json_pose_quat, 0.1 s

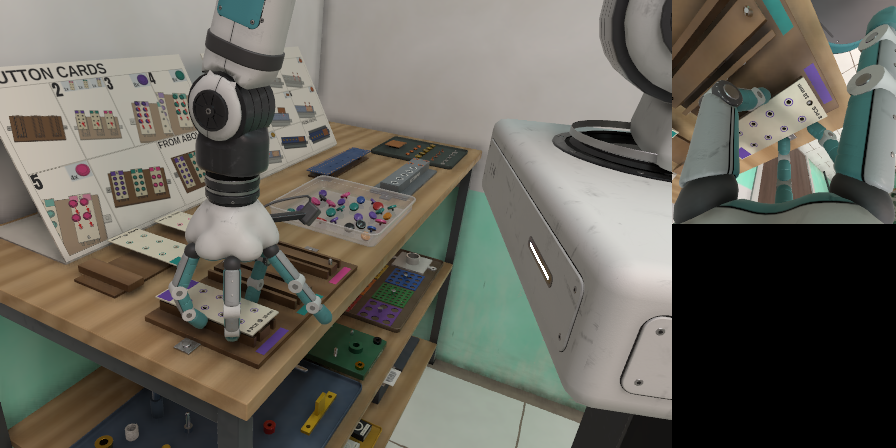R 432 -87 35, 0 1 -100, 31 95 1, 63, tips 0 -39 147, 109 -35 133, 23 32 147, -23 32 147, -109 -35 133. Base. Camera 264 410 393, 9 -91 -41, -99 -13 8
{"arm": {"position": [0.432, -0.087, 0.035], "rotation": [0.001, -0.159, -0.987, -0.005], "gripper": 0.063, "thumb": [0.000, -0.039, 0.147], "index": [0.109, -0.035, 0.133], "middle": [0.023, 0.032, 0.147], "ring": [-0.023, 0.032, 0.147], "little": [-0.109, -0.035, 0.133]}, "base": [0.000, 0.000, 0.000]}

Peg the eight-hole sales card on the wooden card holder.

{"arm": {"position": [0.432, -0.087, 0.031], "gripper": 0.048, "thumb": [0.000, -0.036, 0.146], "middle": [0.023, 0.031, 0.146], "ring": [-0.022, 0.030, 0.146], "little": [-0.109, -0.036, 0.133]}}
